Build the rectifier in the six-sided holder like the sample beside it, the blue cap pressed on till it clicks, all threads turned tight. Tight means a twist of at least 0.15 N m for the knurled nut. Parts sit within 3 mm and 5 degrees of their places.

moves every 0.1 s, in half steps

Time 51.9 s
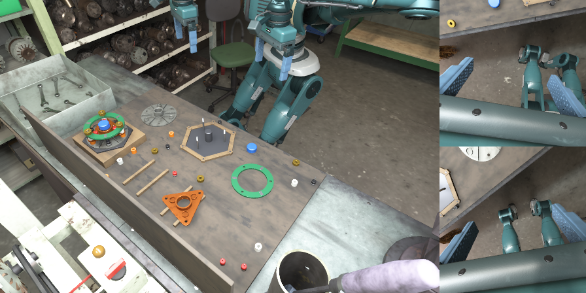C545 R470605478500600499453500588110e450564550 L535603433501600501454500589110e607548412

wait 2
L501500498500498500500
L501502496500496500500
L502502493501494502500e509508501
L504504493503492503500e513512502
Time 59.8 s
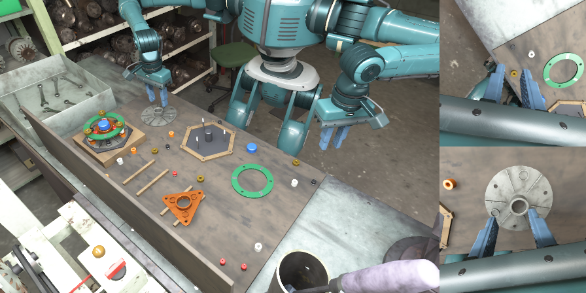C545 R445643448500600500415500553046e419581519 L564623371500600500402500482024e638567388

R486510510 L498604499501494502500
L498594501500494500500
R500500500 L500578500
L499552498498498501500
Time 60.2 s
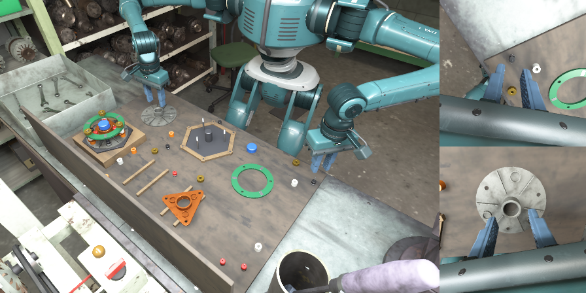C545 R443645450500600500415500553046e419581521 L564643371500600501402500478024e636573386

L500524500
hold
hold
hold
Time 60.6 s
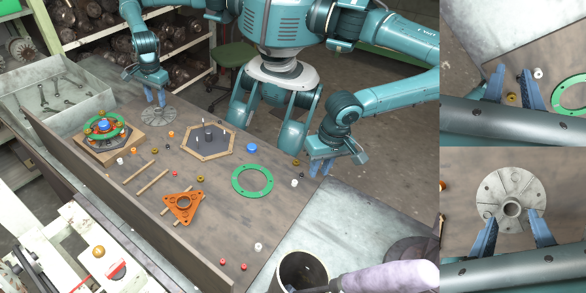C545 R443645450500600500415500553046e419581520 L564646371500600500402500478024e636574386

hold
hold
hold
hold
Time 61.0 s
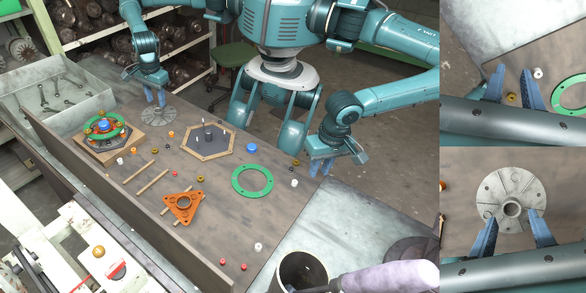C545 R443645449500600500415500553046e419581520 L564646371500600500402500478024e636574386

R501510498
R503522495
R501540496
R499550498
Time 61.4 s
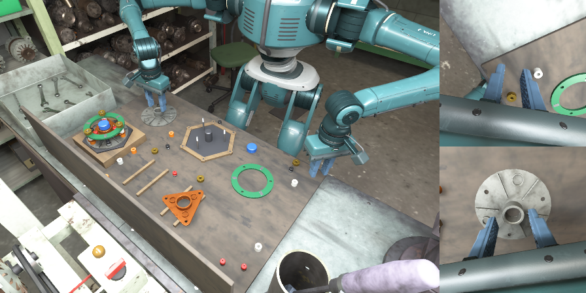C545 R443651449500600500415500553046e419583519 L564646371500600500402500478024e636574386

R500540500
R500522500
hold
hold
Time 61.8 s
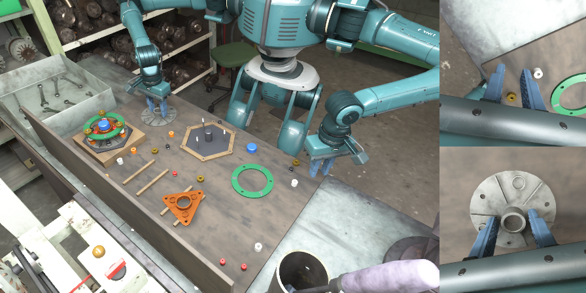C545 R443655449500600500415500553046e420585518 L564646371500600500402500478024e636574386

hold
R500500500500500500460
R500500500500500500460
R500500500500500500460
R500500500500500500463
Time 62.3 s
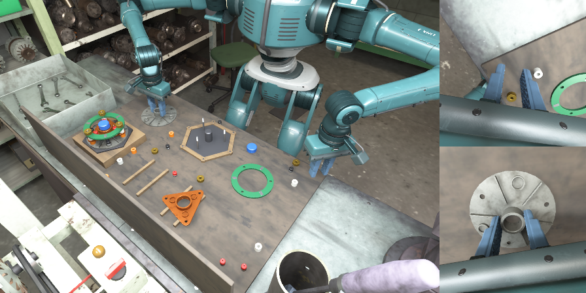C545 R443655449500600500415500553033e419585518 L564646371500600500402500478024e636574386

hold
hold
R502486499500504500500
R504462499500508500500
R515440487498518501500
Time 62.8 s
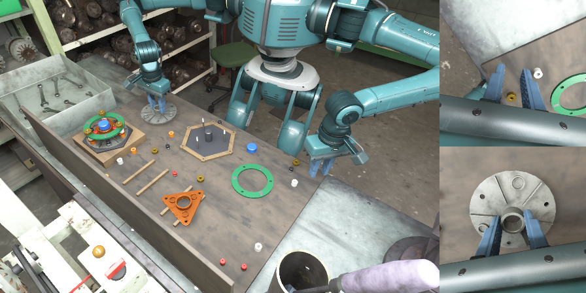C545 R444650448500600500417500556033e419584519 L564646371500600500402500478024e636574386

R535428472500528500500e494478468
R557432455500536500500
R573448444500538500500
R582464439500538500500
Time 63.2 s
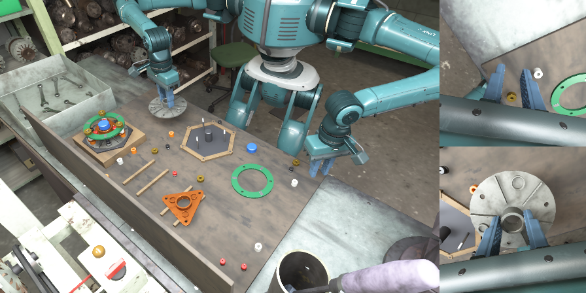C545 R457637439500600500434500575033e419581507 L564646371500600500402500478024e636574386

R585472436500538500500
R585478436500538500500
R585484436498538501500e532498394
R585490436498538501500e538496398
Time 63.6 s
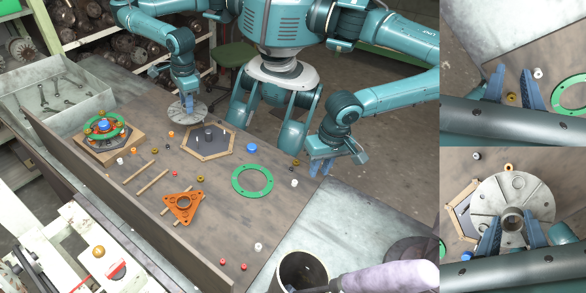C545 R475633426499600500458500591033e424581484 L564646371500600500402500478024e636574386

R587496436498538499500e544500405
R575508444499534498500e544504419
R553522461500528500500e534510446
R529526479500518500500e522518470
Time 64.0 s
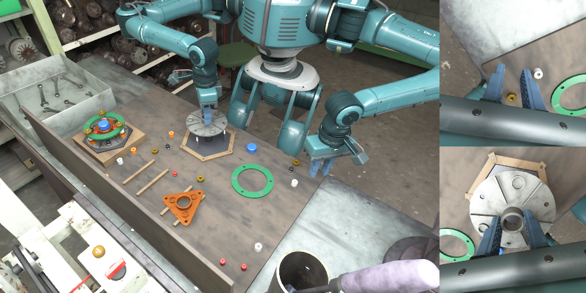C545 R489636415500600500479499598033e433581467 L564646371500600500402500478024e636574386

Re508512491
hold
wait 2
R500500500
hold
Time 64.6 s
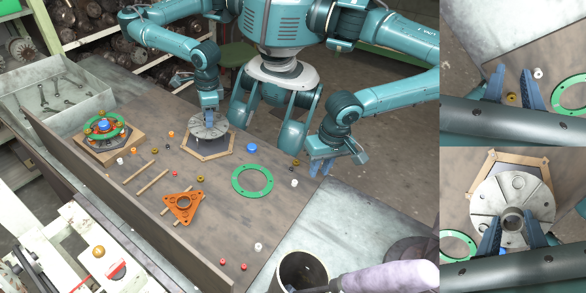C545 R489637415500600500481500598033e434583466 L564646371500600500402500478024e636574386

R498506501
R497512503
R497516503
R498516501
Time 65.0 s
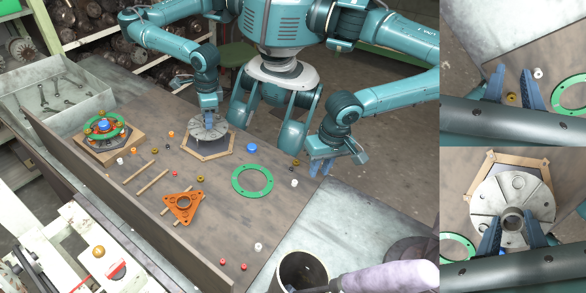C545 R489639415500600500481500598033e434584466 L564646371500600500402500478024e636574386

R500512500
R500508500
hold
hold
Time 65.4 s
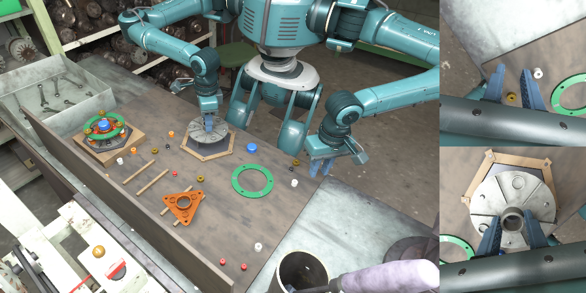C545 R489642415500600500481500598033e434585466 L564646371500600500402500478024e636574386

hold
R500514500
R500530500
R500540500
